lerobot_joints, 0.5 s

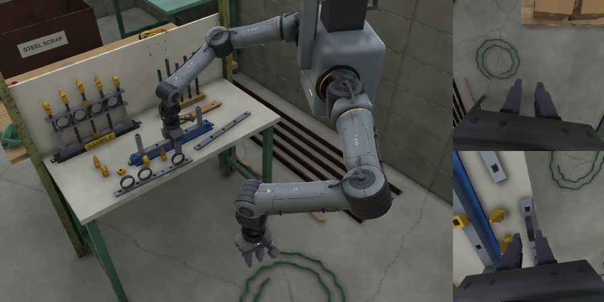R joints 81 14 -113 55 -64 6 104, 590 -165 98, 0 0 -100, -50 87 0, 27. L joints 82 87 -103 113 -71 -8 48, 331 474 175, 0 0 -100, 92 38 0, 26. Torso joints 470. Base. Camera 411 1201 1260, -2 -75 -66, -100 7 -5
{"right_j1.pos": 80.5, "right_j2.pos": 14.2, "right_j3.pos": -113.2, "right_j4.pos": 54.7, "right_j5.pos": -63.8, "right_j6.pos": 6.5, "right_j7.pos": 103.9, "right_grip.pos": 28, "left_j1.pos": 81.9, "left_j2.pos": 86.9, "left_j3.pos": -103.0, "left_j4.pos": 113.4, "left_j5.pos": -70.6, "left_j6.pos": -8.4, "left_j7.pos": 47.6, "left_grip.pos": 28, "t1.pos": 469.8, "forward.pos": 0.0, "left.pos": 0.0, "turn_left.pos": 0.0}

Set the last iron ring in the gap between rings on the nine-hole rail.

{"right_j1.pos": 87.5, "right_j2.pos": 31.8, "right_j3.pos": -110.9, "right_j4.pos": 69.4, "right_j5.pos": -64.2, "right_j6.pos": 4.9, "right_j7.pos": 98.9, "right_grip.pos": 31, "left_j1.pos": 82.0, "left_j2.pos": 86.9, "left_j3.pos": -103.0, "left_j4.pos": 113.3, "left_j5.pos": -70.7, "left_j6.pos": -8.4, "left_j7.pos": 47.6, "left_grip.pos": 28, "t1.pos": 469.2, "forward.pos": 0.0, "left.pos": 0.0, "turn_left.pos": 0.0}
